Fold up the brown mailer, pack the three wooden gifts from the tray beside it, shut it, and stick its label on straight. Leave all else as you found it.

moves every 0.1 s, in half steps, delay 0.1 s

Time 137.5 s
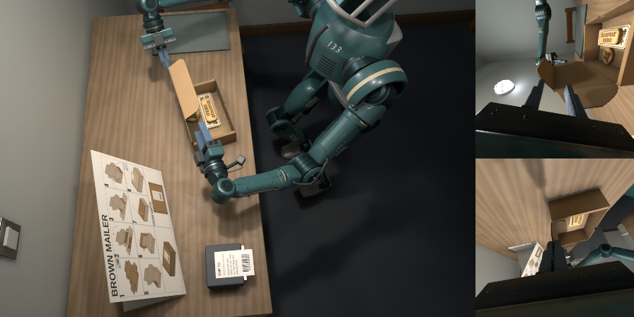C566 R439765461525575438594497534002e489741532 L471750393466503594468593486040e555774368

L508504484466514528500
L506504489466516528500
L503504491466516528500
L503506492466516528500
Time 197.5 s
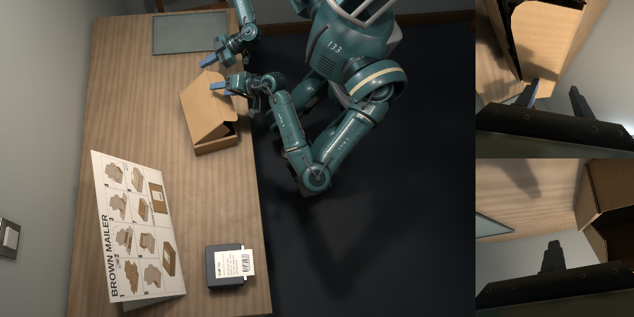C566 R464778475418552478526501403000e497732558 L483758433423557528437425480060e557757356

R457502489497490456500
R460502488493488455500
R462502488490486456500
R462504486490486458500
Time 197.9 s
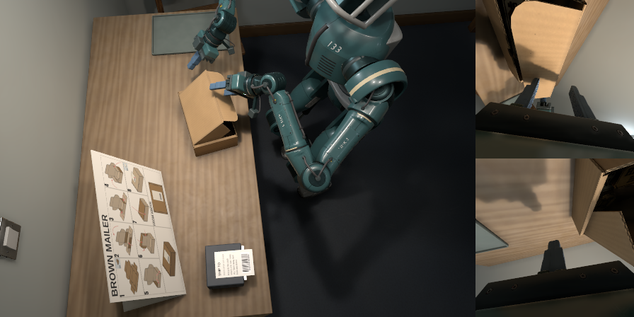C566 R455779473442576472531489406000e499726561 L483758433423557528437425480059e557757356

R461504486490486458500
R463504484490486458500e482498468
R464504483492486459500
R464506470492486457500
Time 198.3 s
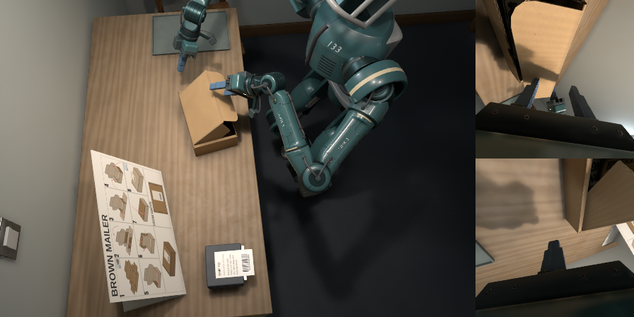C566 R446779470472587460534471411000e497726557 L483758433423557528437425480060e557757356

R471508451493488455500
R481508429493488459500
R489508413496490464500
R501508404497494473500
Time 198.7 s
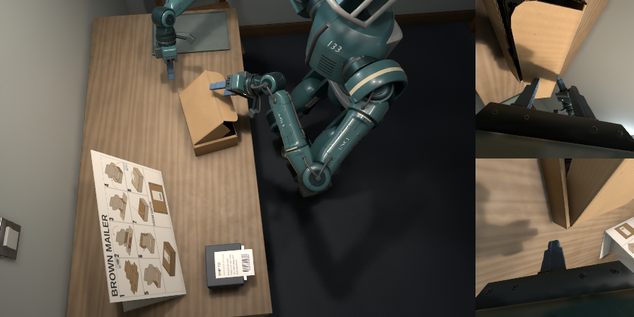C566 R439780457508588454530454417000e488731530 L483758433423557528437425480059e557757356

R515506399
R525506401501500498500e503498422
R532504399e508494426
R527502418
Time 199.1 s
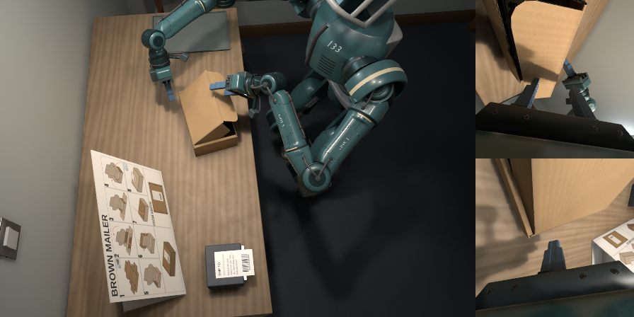C566 R442781438517587454528451418000e488732514 L483758433423557528437425480059e557757356

R514502461
hold
hold
hold
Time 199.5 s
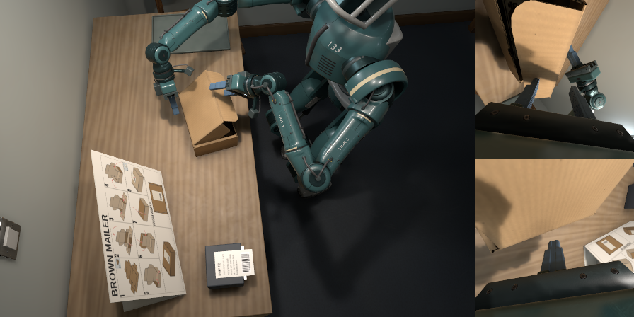C566 R446782427517587454528451417000e489732506 L483758433423557528437425480060e557757356

R505522487500498500500
R510542474500494500500
R514544473500494500500
R519536482500494500500 L498502499500500500503
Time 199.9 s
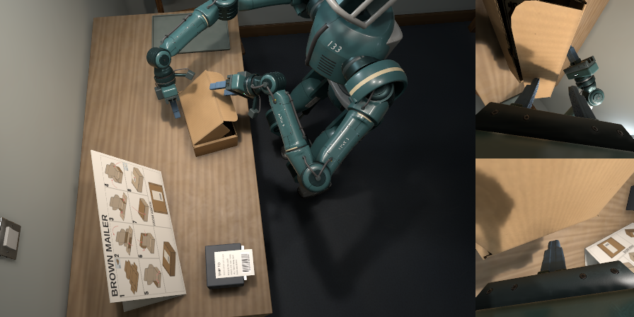C566 R447786424518587454530451418000e489735503 L483758433423557528437425480060e557757356

R524520494 L492512499
R525506503 L484524496500502500493
R515500505 L482528496
L483528494500500500492
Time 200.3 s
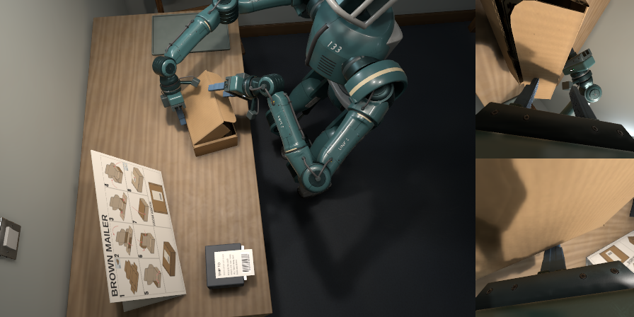C566 R451791422518587454532451419000e489737504 L481760433423557529437425481057e557758356

L489526496
R504500501 L494522498499498502492
L501524498
L506528500500500500497
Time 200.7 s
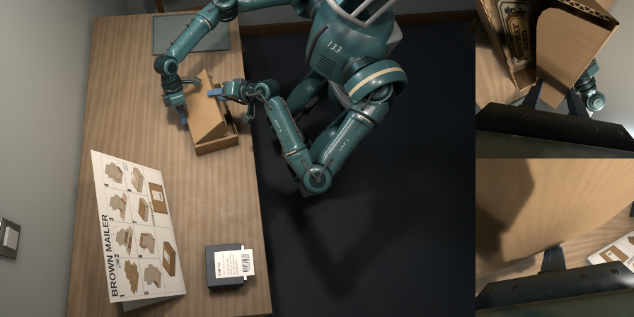C566 R452791423518587454532451419000e489737505 L479765432423557529437425480041e559761356

L509532503
L511536504
L512536502
L514536503498500499494
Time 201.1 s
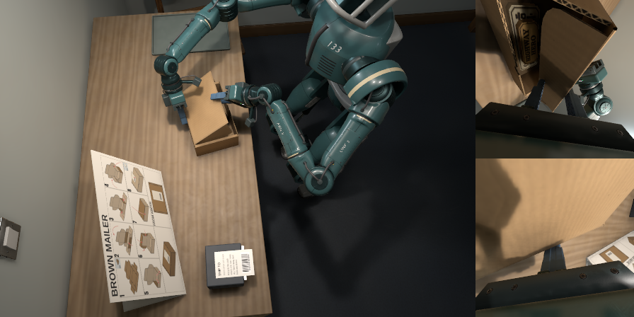C566 R452791423518587454532451419000e489737505 L481772433423557529437424481040e561764356

L516534504
L517530506
L511518504
R500500500 L506508502
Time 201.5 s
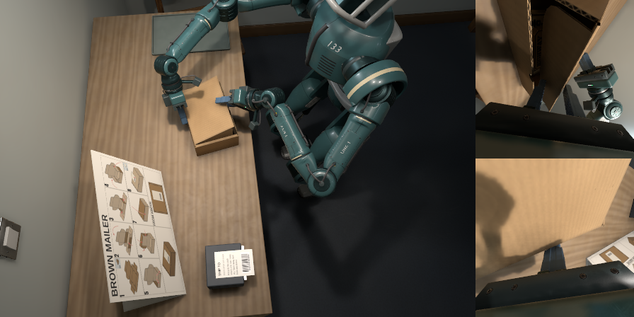C566 R452791423519587454532451419000e489737505 L485779434423557528437424481036e565768356

L502502501501500498496
L502502501501500498509
L502500501501500498509
L508506503505500487500
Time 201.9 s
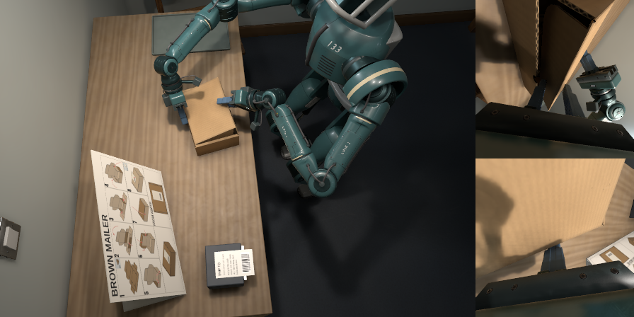C566 R452791423519587455532451419000e489737505 L485779434423557528437425481034e565768356

L514512503508498473509
L516512504510500467500
L513512505510500465507
L513514505511500464500
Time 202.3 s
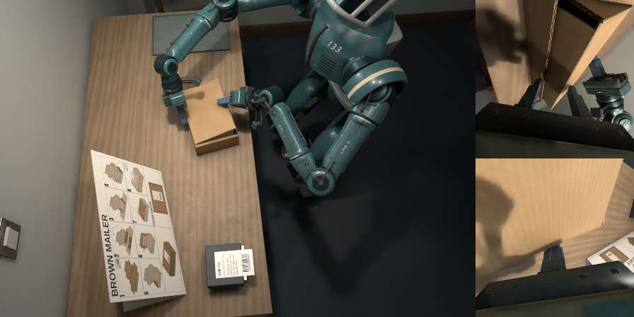C566 R452791423519587455532451419000e489737505 L488781434433567532426437477052e563767356

L513516505510500465506
L511524504509500469500
L509528503508500473500
L506526502506500483500
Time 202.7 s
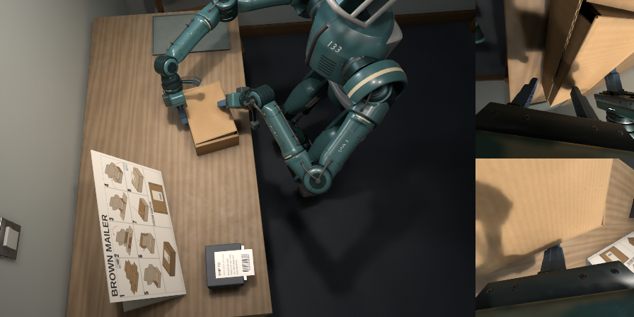C566 R452791423519587455532451419000e489737505 L491785435452579537412460473066e560765357

L502520501
L503512499
hold
L501508498499500497500
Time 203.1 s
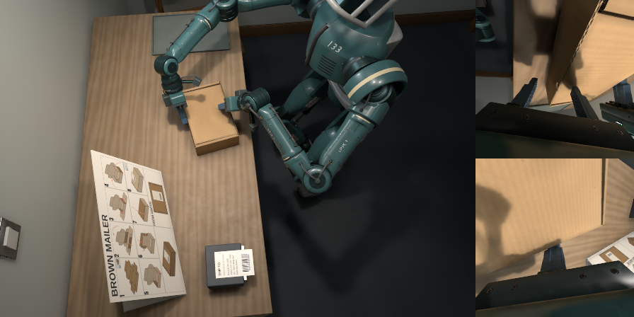C566 R452791423519587455532451419000e489737505 L491788436457581540410466472066e560766358

hold
R497498501 L501504498
R482474519 L501468496503496497500
R466444541499498502500 L500430489508492496500
R469438557499488508500e493464538 L497426480518484496500
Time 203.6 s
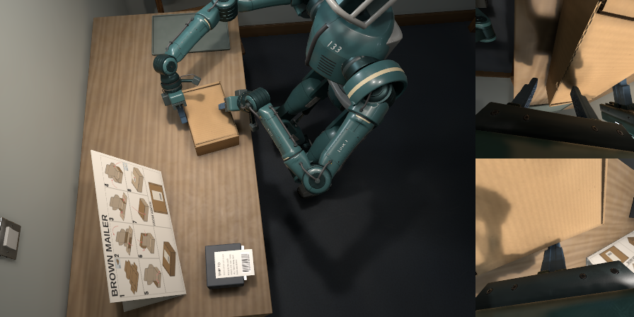C566 R451789424519587455532451419000e489736506 L492786435458581540410468471065e560765358

R483452558499478515500e494468547 L496450471528476493500
R495466549498472518500e494476547 L493470466534474493500
R498474540500470519500 L491478465534472493497
R501480532500470519500 L493484468534472493497
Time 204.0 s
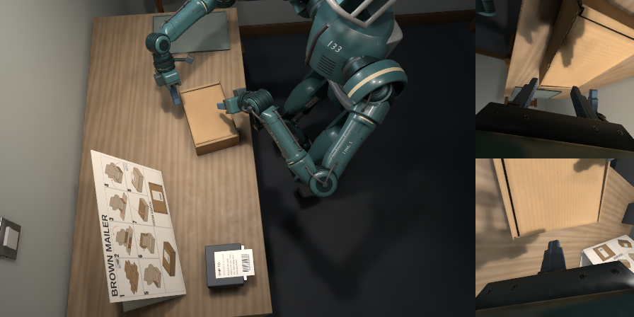C566 R446778436517588456547454425000e487730515 L491774429454575548415479452065e564763353

R502484529499470521500 L494486468534472495500
R505488527499472521500 L494490468534472495500
R506490525500472519500 L494490468534472493500
R506492524500470519500 L494490468534472493500
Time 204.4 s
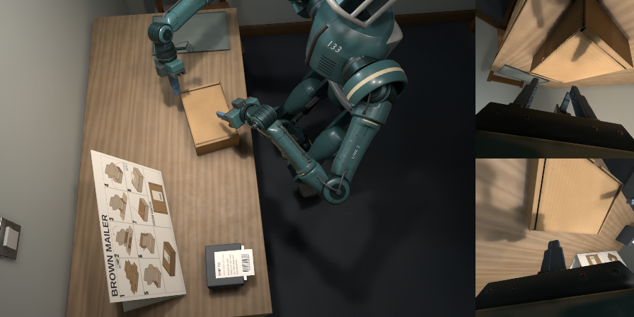C566 R447774443513590459570462439000e487727523 L489771422446563555427498431062e574767350

R508494520498470518500 L496492471534472493500
R508496520498472518500 L496494471534472493500
R510498520500472519500 L496494469534472495500
R510498519500472519500e505488527 L496494469534472495500
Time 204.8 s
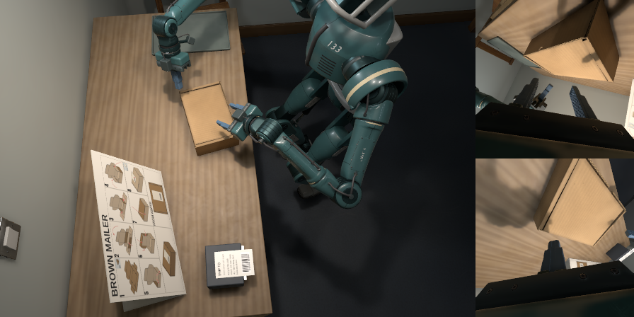C566 R449773448509591461586473457000e488727529 L488769415437551558444522420062e583770348

R513498517500470519500e505490527 L496494469534472493500e538506495
R513498517500470519500 L496494469534472493500
R513500517500472519500 L496494469534472493500
R514500514500472519500 L496494469534472493500
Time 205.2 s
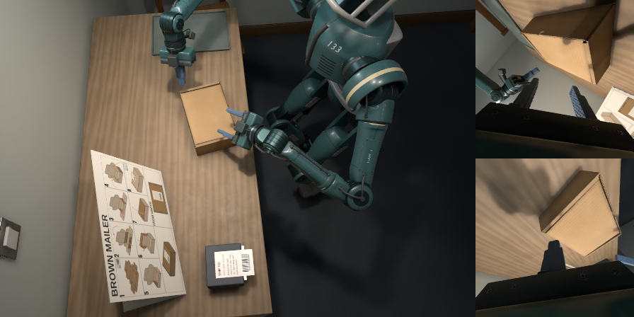C566 R451772452504592462597486478000e489725535 L488767408426540555464545419062e592772347

R515498512500470519500 L498494465534472493500
R517498511498470518500 L498496465534472493500
R516500508498472518500 L498496463534472493497
R511500506500484513500 L498496463534472495500
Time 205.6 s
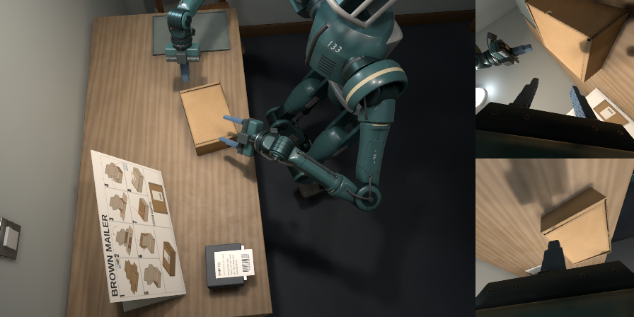C566 R455772454500592461600501501000e490726541 L487766400417530547484567428062e599775348

R504500501501494504500 L498496459534472495500
R500500500 L499496457534472493500
L500496453534472493500
L499496451532472493500
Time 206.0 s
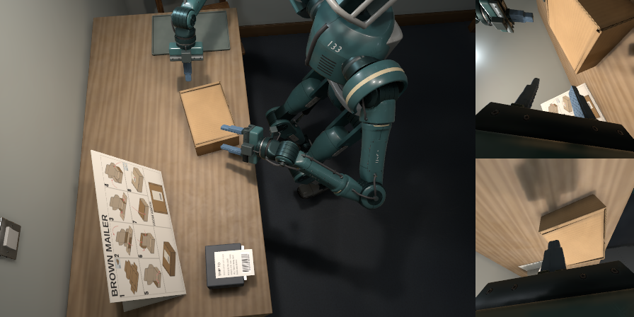C566 R456772455498592461599506508000e491726543 L487765391409523535501584446059e604780352

L501496445532472493500
L502496437534472493500
L504496429534472493500
L510496414532472494500
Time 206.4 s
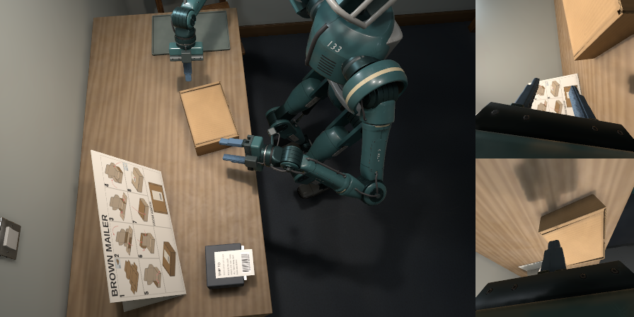C566 R456772455498592461599506508000e491726543 L487765379404521521515595472059e607786357

L514496403530474494500
L518498398523480496500
L520498397516486497500
L529500398509492499500
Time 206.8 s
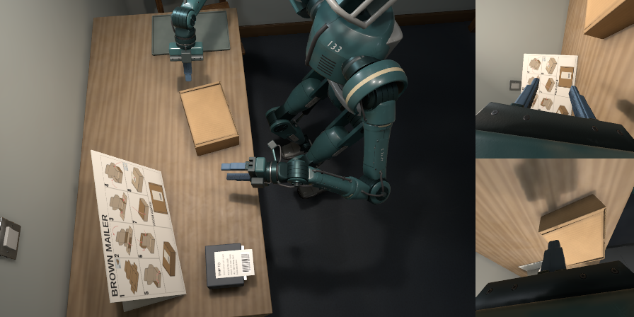C566 R456772455498592461599506508000e491726543 L490764358403522507522598497059e611786357

L538502401
L544506408e538478490
L548510409
L552514410
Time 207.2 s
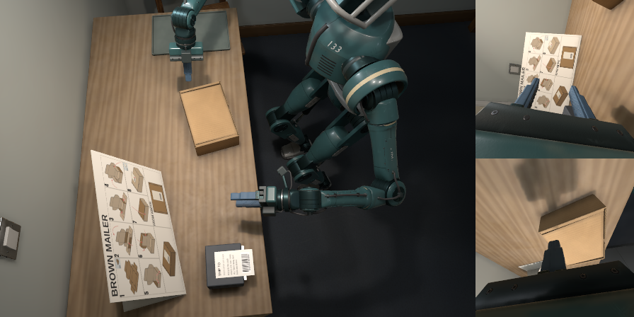C566 R456772455498592461599506508000e491726543 L499765336403522505522598502059e620779353

L554516411
L554518411
L555522412
L555526413
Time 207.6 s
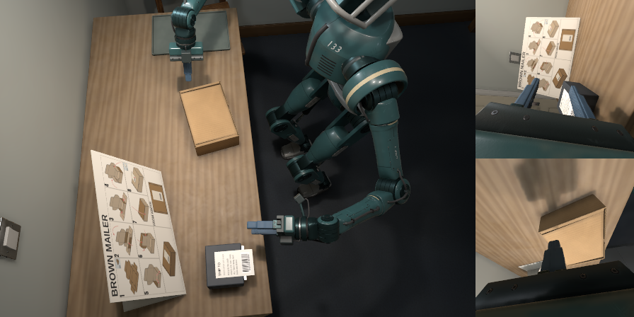C566 R456772455498592461599506508000e491726543 L511768316403522505522598502059e623779354

L551532418
L528548436
L500560458498498499500
L492544480
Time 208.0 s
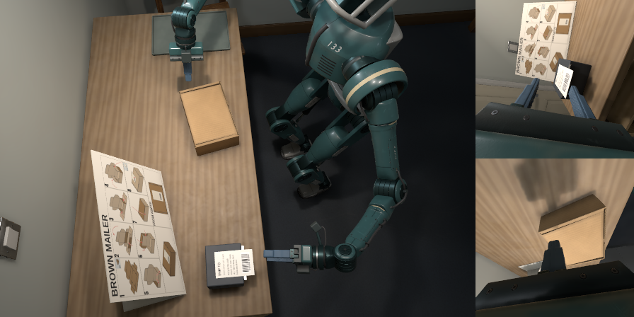C566 R456772455498592461599506508000e491726543 L521776299403522505522598502059e620780354

L496518494
hold
hold
L491508501501500498495
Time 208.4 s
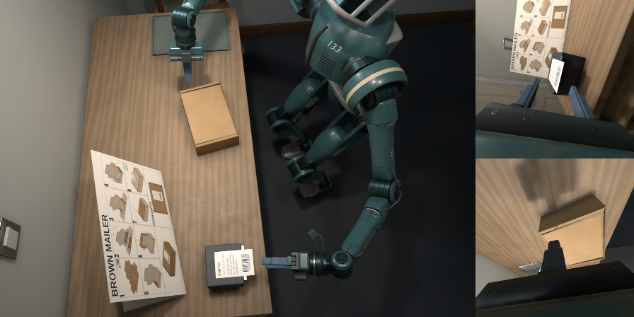C566 R456772455498592461599506508000e491726543 L520782297403522505522598501059e617781354

L484514503
L478514503500500500495
L473510503
L467506503500500500495
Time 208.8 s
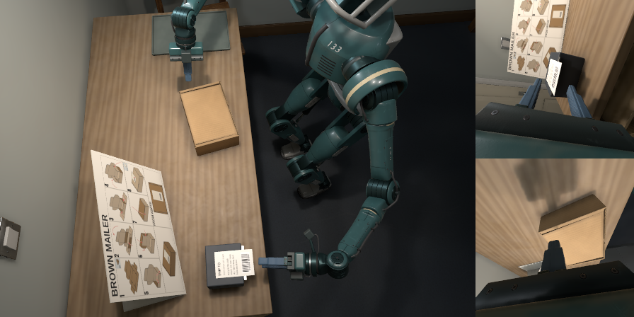C566 R456772455498592461599506508000e491726543 L517784297403523505523597501050e615782354

L466502500
L478500501500500500495
hold
L500500500500500500495
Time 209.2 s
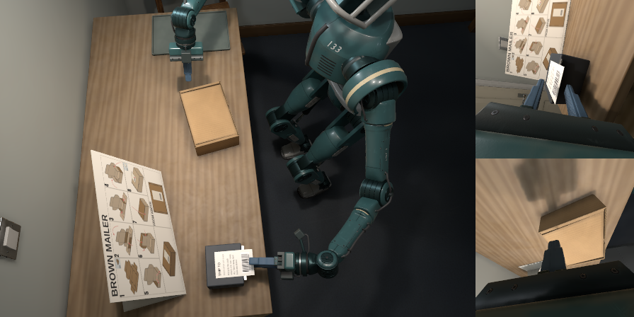C566 R456772455498592461599506508000e491726543 L510785298403523505523597501040e610782353

hold
L500500500500500500495
hold
L500500500500500500495
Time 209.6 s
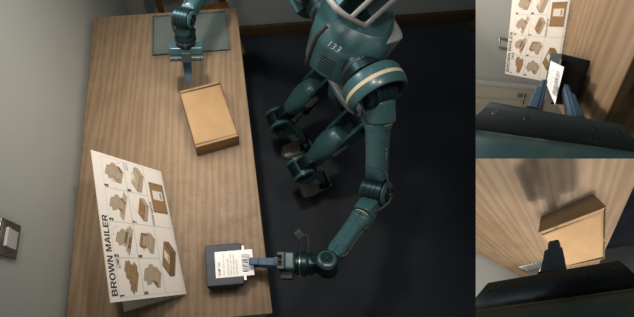C566 R456772455498592461599506508000e491726543 L510785298403523505523597501030e610782353

hold
L500500500500500500495
hold
L500500500500500500495
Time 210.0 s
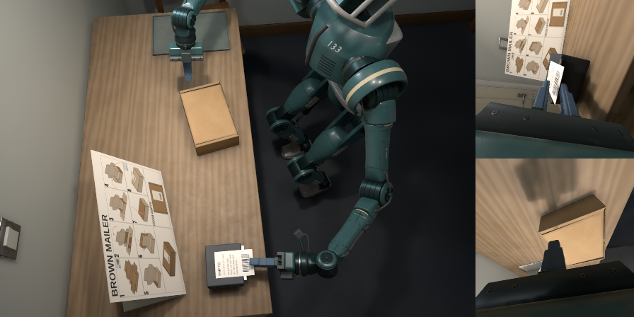C566 R456772455498592461599506508000e491726543 L510785298403523505523597501020e610782353

hold
L500500500500500500495
hold
L500500500500500500497
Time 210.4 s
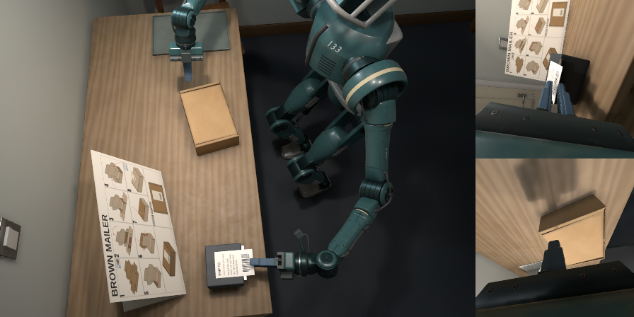C566 R456772455498592461599506508000e491726543 L510785298403523505523597501010e610782353

hold
L500500500500500500497
hold
hold
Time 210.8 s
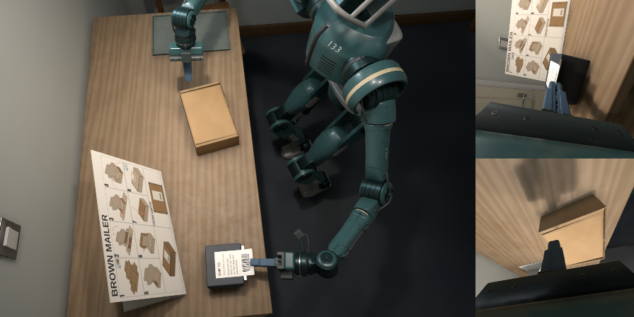C566 R456772455498592461599506508000e491726543 L510785298403523505523597501000e610782353

hold
L500500500500500500500e513490494
L499500502e519482488
Le519482488
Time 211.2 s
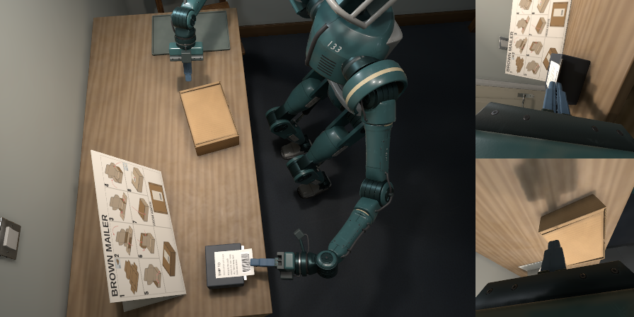C566 R456772455498592461599506508000e491726543 L510785298403522505522597502000e611781353

L506486502
L514470503
L525460503
L533458503
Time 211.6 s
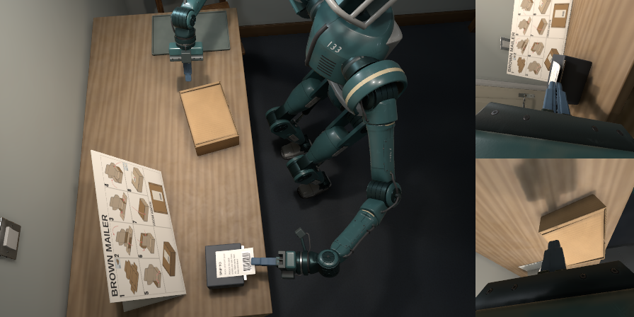C566 R456772455498592461599506508000e491726543 L512782298403522505523597502000e616777351

L542458507
L548458509
L537462528
L516468550500498500500
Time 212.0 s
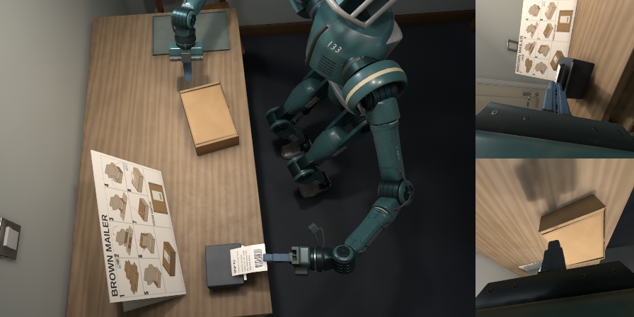C566 R456772455498592461599506508000e491726543 L522771300403522504523597502000e626774352

L492480574
L474490590500496500500
L465496598
L463498602502496501500
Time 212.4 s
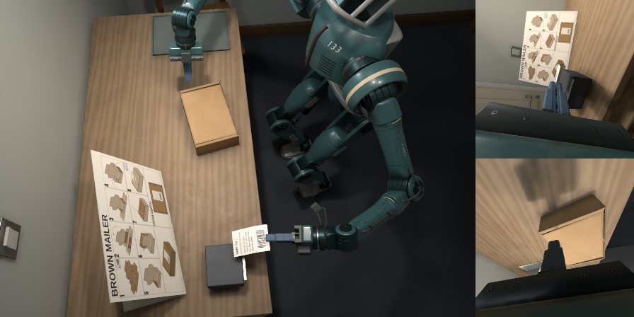C566 R456772455498592461599506508000e491726543 L520767314403523502523597502000e632775355

L465500598502494501500
L466500600
L466500600500496500500
L466500598500496500500e469542516
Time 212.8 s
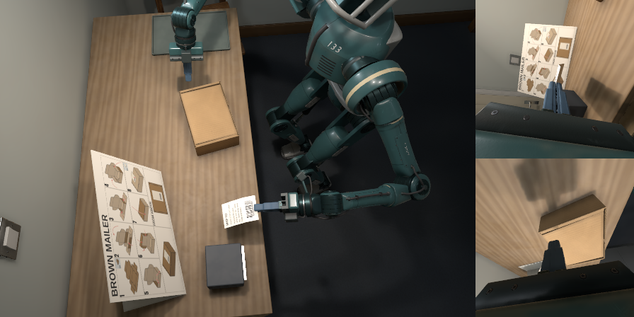C566 R456772455498592461599506508000e491726543 L512767336403523498523597503000e636774355

L467498597502496501500
L468498595500494500500
L467500597500494500500
L466500594500496500500
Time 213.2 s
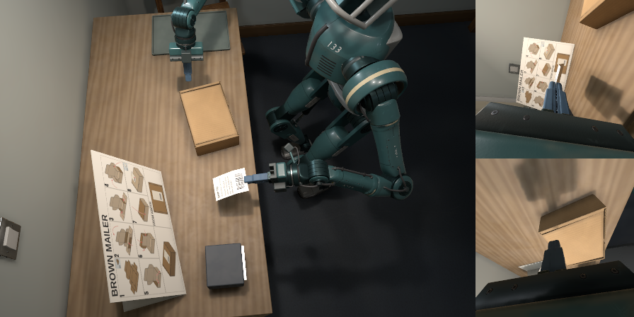C566 R456772455498592461599506508000e491726543 L504767358403523495522597504000e626786362

L468500595500496500500
L468500595500496500500
L467500597500496500500
L467500597500496500500
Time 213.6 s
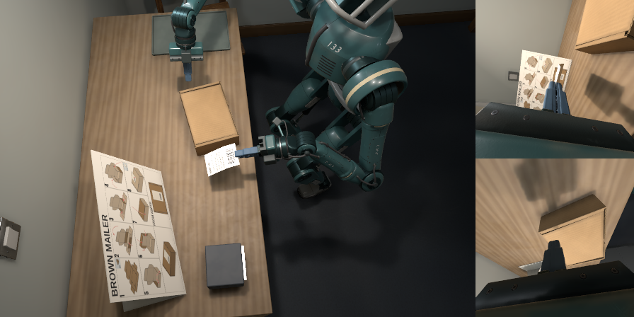C566 R456772455498592461599506508000e491726543 L497767380403523492522597505000e609800375

L468500595500496500500e438528584
L467502597500494500500e443520586
L467502597e450514586
L467502597500496500500e455508588
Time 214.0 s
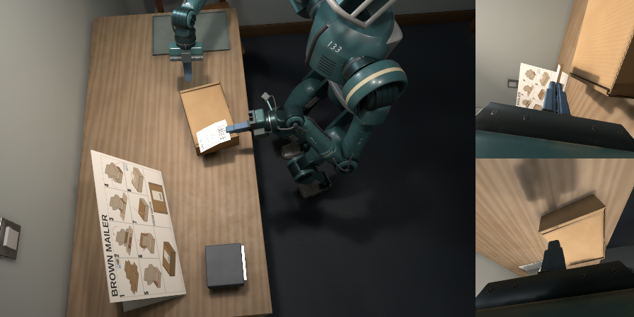C566 R456772455498592461599506508000e491726543 L489767402403523488522597506000e595807394

L467502597502496501500e459502583
L466502598502496501500e456494552
L471514587e459490513
L475528568500498500500e475492504
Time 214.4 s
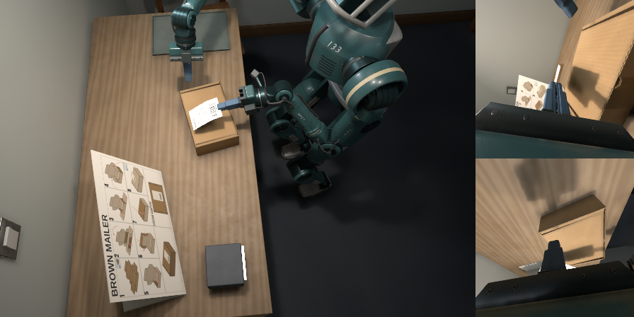C566 R456772455498592461599506508000e491726543 L482767424404522486522597507000e585807411

L486524538e492498505
hold
hold
hold
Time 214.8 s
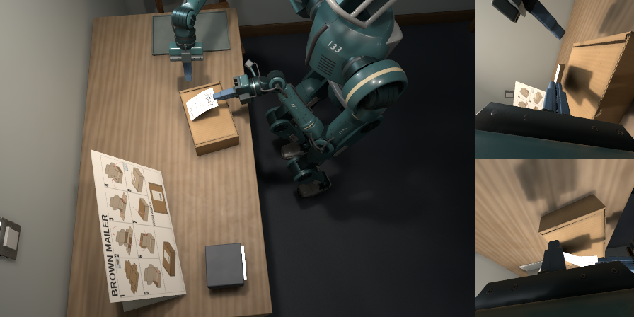C566 R456772455498592461599506508000e491726543 L479771434404522484521597507000e582806412

L500500500
R499500496 L500502500
R503508467 L500510500e503500491
R509516433 L503522499e507502481
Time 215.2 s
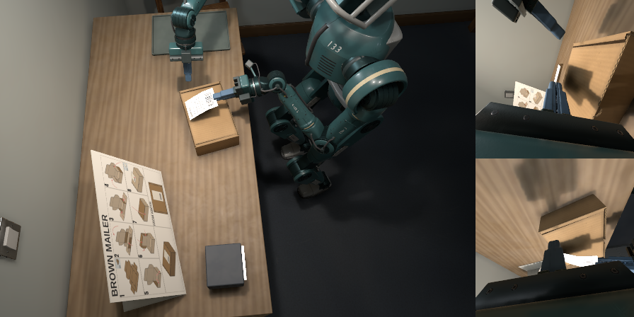C566 R456772455498592461599506508000e491726543 L479771434404522485521597507000e582806412

R515522416e485500431 L503526499e512504485
R520526416e489502430 L504526501e517504493
R523528419498500499500e493508431 L508524503e518504496
R525534424 L509526503e520504497
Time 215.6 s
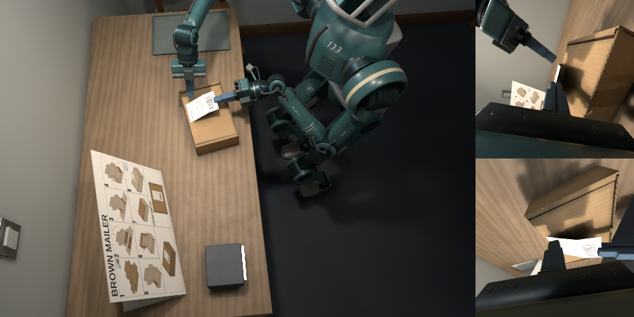C566 R459777439498592461599506508000e488727529 L479776434404522485521597507000e584807409

R518524451 L508526503e520504497
L506524502e518502498
L506516502e511502498
Le504500499
